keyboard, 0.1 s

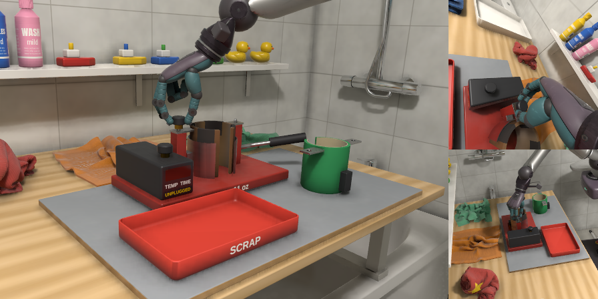R -85 164 826, 2 100 1, -100 2 5, 21, tips 15 28 124, 23 63 125, 6 66 125, -10 40 58, -22 41 52. Camera 324, 1 26 96, 100 -4 0

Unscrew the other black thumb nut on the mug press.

> r1 q11 x14 ring 0 1 -1
